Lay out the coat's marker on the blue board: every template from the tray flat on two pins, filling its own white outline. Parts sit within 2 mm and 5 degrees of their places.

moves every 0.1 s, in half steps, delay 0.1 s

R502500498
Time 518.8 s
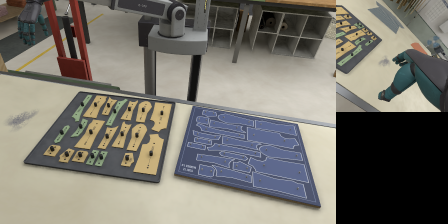C539 R365598502500600500487500401093t515490622i521603619m504605623r487605619l472601598e386555541

Rm500499500
Ri498500500m500485501r500493502l500498501
Ri496500500m500461494r500464501l501481507
Ri495500500m501443477r501442485l504457503
Rm502451466r503441464l509441481
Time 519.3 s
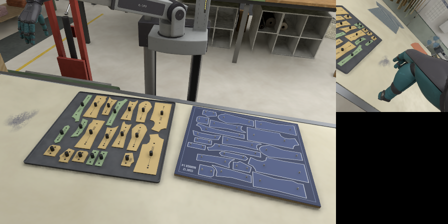C539 R365598502500600499487499401085t515490622i518603619m504576621r487581622l472589604e386555541

Rm502472472r504464462l509454467
Rm501490485r503486474l506477471
Rm501497494r501496489l503494489
Rr500499494l502498495
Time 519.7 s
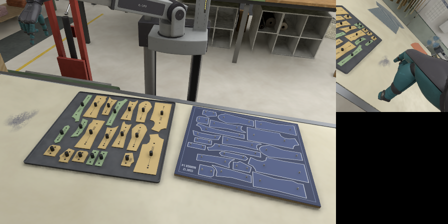C539 R365597502500600499487499401065t515490622i516603619m506537589r491532582l481534574e386555541

R502502496t500504500i500497501l501499497
R508506493500502500500t500508500i499494502
R517516489500506500500t500510500i499491502
R531528482500510500500t500510499i499490502
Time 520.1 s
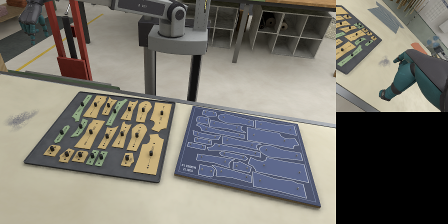C539 R366598501500600499486499401056t515496622i515599620m507536587r491532578l481532571e387555540

R546544474502514500500t500509496i500491498
R560558465502520500500t500511489i500491493
R571566458500524502500t500510487i500491487
R579572456500524502500t501509489i501491486
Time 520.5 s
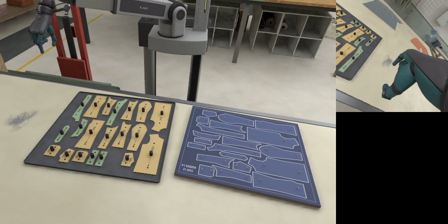C539 R376608495500600500474500403036t515510615i515586617m507536587r491532578l481532571e398563537

R583576455500526500500t501509493i502491491
R581576456500526500500t502509495i502490496
R579574456500526500500t501510497i501490499
R583576453500526500500t501505499i501495500
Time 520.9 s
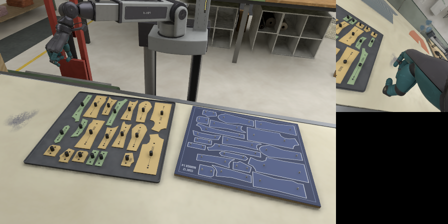C539 R393624487500600500457500410018t517522605i517573605m507536587r491532578l481532571e418576530

R581576454500524502500t500504500i500495500
R581576456500524502500t500502500i500497500
R577574456500524500500
R571568460500524500500t500498499
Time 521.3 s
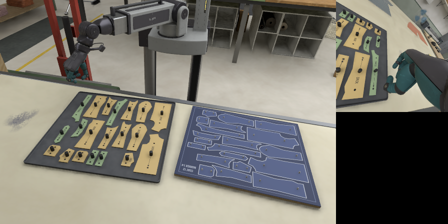C539 R409640477499600500441500419010t517527604i518567605m507536587r491532578l481532571e437589522

R561558465500520500500t500501499i501496499m500499497r500499497l501500498
R550546472500516500500t500501500i500499500m499500500r500499500l501500500
R535534479500512500500t500501500
R523522486t500501500i499502500r500500501
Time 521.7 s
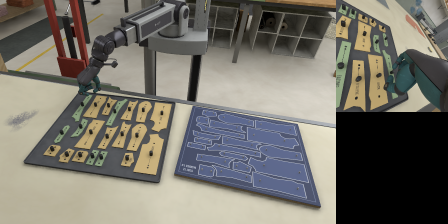C539 R421651471499600500430500428008t517528604i518565605m506536586r491531577l481532570e451599514

R513516491500504500500t500501500i500501500
R506518496
R502516498
hold
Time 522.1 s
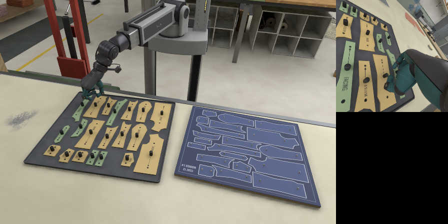C539 R424655469499600500428500430007t517529604i518566605m506536587r491531578l481532571e454603512

hold
R498504500
R498526500500500498500t500503500i500496499
R498546502t500505500i500495499
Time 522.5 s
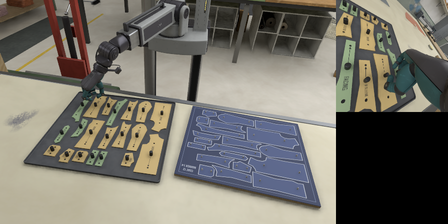C539 R424656470499600500428500430007t517529604i518566605m506536587r491531578l481532571e454604512

R500542502
R500526500i500496499
R500512498t500502500i500496499
Rt500502500i500496499
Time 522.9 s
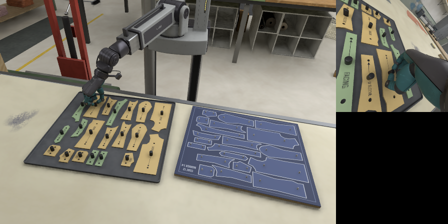C539 R424664470500600500428500430000t517534604i519561604m506536587r491531578l481532571e454610513

Rt500501500i500500501
Rt500500499i500499499m501500499r500500498l501500499
Rt501502498i501497498m501498496r500499496l502499496
Rr500499496
Rt501503499i501496499m500498496r500499496l502499496
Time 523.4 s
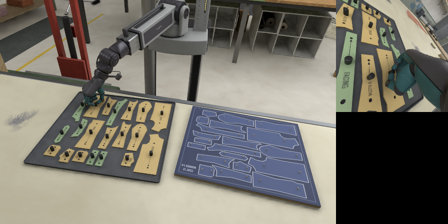C539 R424664470500600500428500430000t518535603i519559603m507535584r491531576l482531568e454610513

R500498500t500503499m500498496r500499496l502500496
R500490500i500495498m500498496r500499496l501500496
R500482498m500499496r500499496l501500497
R504470496500498500500m500499496r500499496l501500497
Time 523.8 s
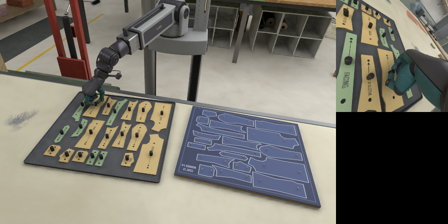C539 R424663470500600500428500430000t518536604i519559604m507532579r492529572l483531563e454610513

R514462495500496500500r500499496
R529462490500494500500m500500497r500500496l500500498
R545468484500490498500
R566476477500484498500
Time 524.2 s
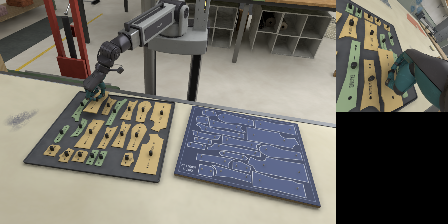C539 R428655469500600500431500428000t518536604i519559604m507532575r492529568l483531559e456604513

R582484474500480500500m500500498r500500497
R596492469502478500500
R604498468502476500500
R606500468500476498500
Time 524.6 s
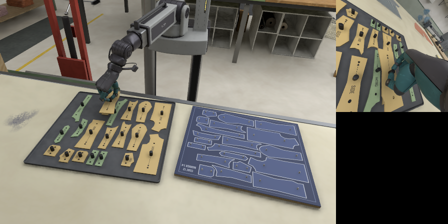C539 R446652463500600501442501419000t518536604i519559604m507532573r492529566l483531559e467601510

R608500470500476498500
R610500469500476498500
R610502471500476498500
R608502472500476498500
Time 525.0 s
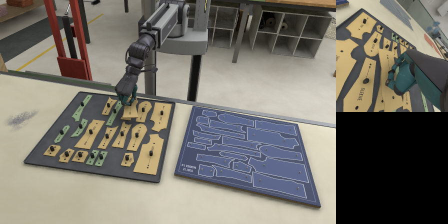C539 R468652457499600501456501410000t518536604i519559604m507532573r492529566l483531558e482601507

R608500474500476498500
R612500473500474498500
R610500473500476498500
R612500473500476498500
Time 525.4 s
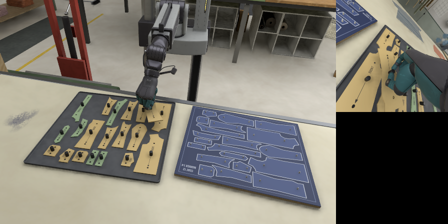C539 R491652452499600501473501404000t518536604i519559604m507532573r492529566l483531558e496601504

R610500475500476498500
R611500477500476498500
R613500479500476496500
R615500479500474496500
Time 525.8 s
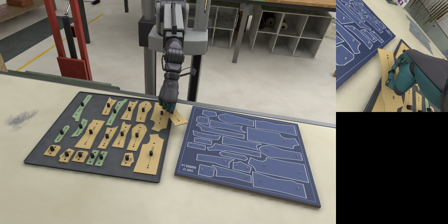C539 R515652447499600501489501401000t518536604i519559604m507532573r492529566l483531558e511601500

R615500479500474498500
R613500481500476498500
R613500483502476498500
R613500483502476498500
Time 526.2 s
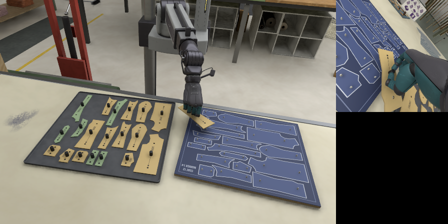C539 R539652443499600501507501400000t518536604i519559604m507532573r492529566l483531558e527601495

R613500483500476498500
R615500485500476498500
R613500487500476498500
R615500487500476498500
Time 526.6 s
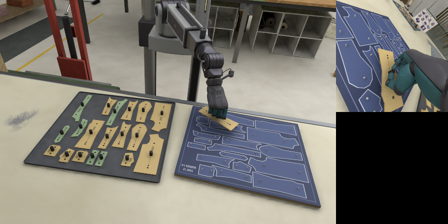C539 R563652441499600502524502403000t518536604i519559604m507532573r492529566l483531558e543601490

R614500489500476498500
R614500489500476498500
R616500491500476498500
R616500493500476498500
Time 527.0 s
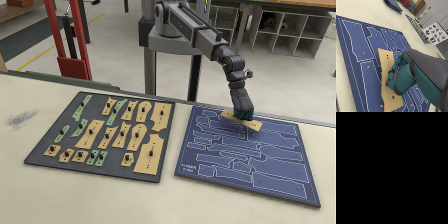C539 R587652439498600501540502408000t518536604i519559604m507532573r492529566l483531558e560601485

R614500493500476498500
R608500494500476498500
R596502495500478498500
R580506498500484498500
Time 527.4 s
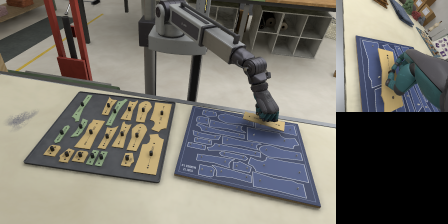C539 R610652438498600501555502417000t518536604i519559604m507532573r492529566l483531558e578601480

R562510497500488498500
R542518497500490498500
R524524498
R512522499
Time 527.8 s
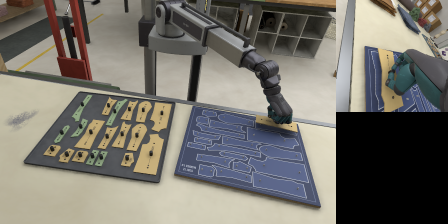C539 R622655437498600501562502422000t518536604i519559604m507532573r492529566l483531558e588603477

R504514500t499502498i501495497r500501498
R500506500500498498500
hold
hold
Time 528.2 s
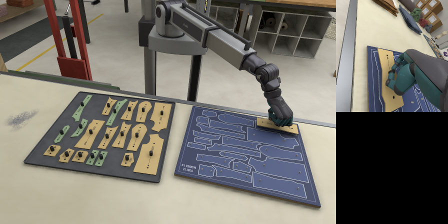C539 R623658438499600501563501422000t518536604i519559604m507532573r492529566l483531558e589606477

hold
R498500498
hold
R496500496
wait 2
R498498500
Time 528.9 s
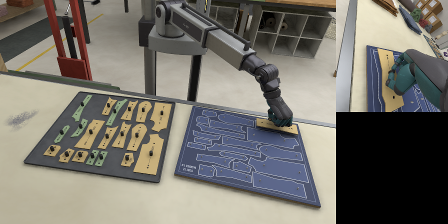C539 R623658437499600501563501422000t518536604i519559604m507532573r492529566l483531558e589606477

hold
R498498500502500500500
R500500504502494498500
R501504508502490496500
R498510506502492496500
R498514502
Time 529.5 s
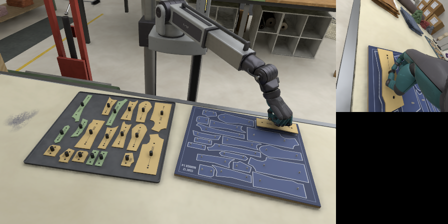C539 R623658438500600502566501425000t518536604i519559604m507532573r492529566l483531558e588606477

R498512500502500500500
R500506500
hold
R498500498
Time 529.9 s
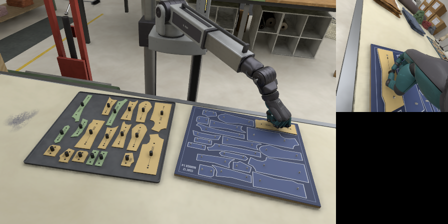C539 R623661439501600503567502425000t518536604i519559604m507532573r492529566l483531558e588608476

hold
hold
Rt499502499i501496498
R498500500t500501500i500499500r500500499
Rt500499500i500501500r500500501l499500500
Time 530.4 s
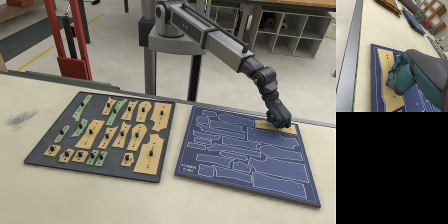C539 R623661439501600503567502425000t517536604i519559604m507532573r492529566l483531558e588609476

Rr499500500l499500500
Rt500499500r500500499l501500500
R500496498t500498500i500501500r500500499l501500500
R498488498t500496500i499503501
R492476499t500493501i499507501m500501503r500500503l500500503
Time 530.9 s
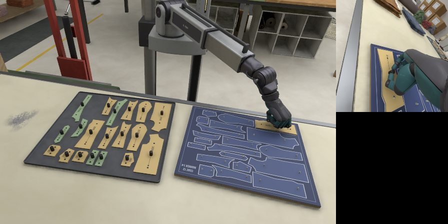C539 R623661439501600503567502425000t517533604i519561604m507532573r492529566l482530558e588609476

R484468497500504500500t500495501i499505501m500502506r499501505l501499505
R466474497500510500500t500498500r499501506l500501508
R445486494500514500500r499502505
R423494490500520500500m500501503r500501503l500501504
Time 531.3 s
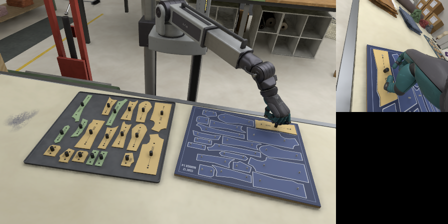C539 R619656438501600503563501423007t517528605i518567606m507534579r492530572l482530564e585604477

R405498487500526500500r500501503
R391500486500530500500m499501503l500501502
R384500485500532502500m499501503r500500502l500501502
R380498483498534502500m500501503l500501502
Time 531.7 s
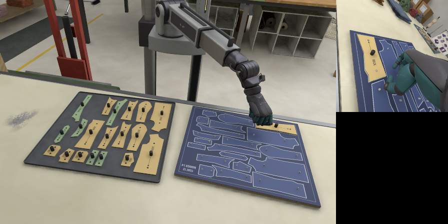C539 R599655436502600502548501412007t517528604i518567606m506535582r491532576l482531567e572604479

R381498485498534502500m500501503r500500501l500501502
R381500485500532502500m500501503r500500501l500501502
R382502485500532502500
R382500485500532502500m500501502
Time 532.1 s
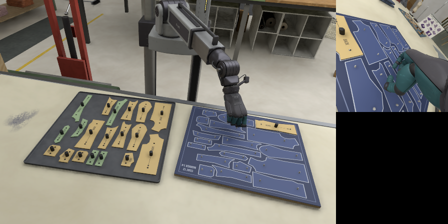C539 R575655433502600502526501403008t517528604i518567606m506536585r491532578l482532570e555603481

R381500485500534502500
R382500483500532502500m500500501l501500501
R382500483498532502500
R381500485498532502500
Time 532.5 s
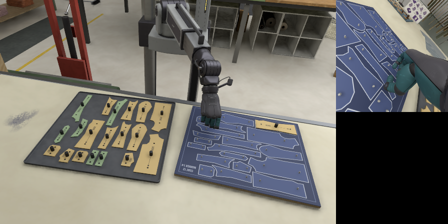C539 R550655430502600501502501400008t517528604i518567606m506536587r492532578l482532570e540603481

R381500485500534502500
R379502485500534502500
R381502485500534502500
R381502485500534502500
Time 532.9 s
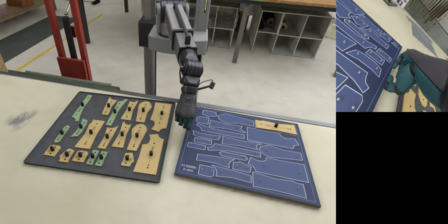C539 R526655427502600500479501402008t517528604i518567606m506536587r492532578l482532570e525603480

R380500483500534502500
R380500483500532502500
R382500485500532504500
R388504485500530504500
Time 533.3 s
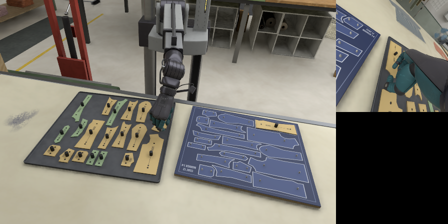C539 R501655424502600500457501410008t517528604i518567606m506536587r492532578l482532570e511603476

R397508486500528502500
R415512489500524502500
R433514491500520502500
R455514493500514502500
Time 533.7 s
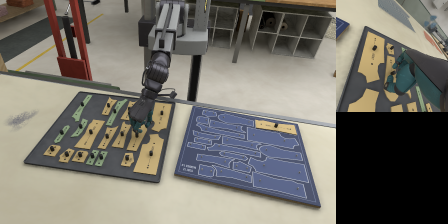C539 R482657422501600500440500420008t517528604i518567606m506536587r492532578l482532570e498605472

R471514494
R484512497500504502500
R492508499
hold
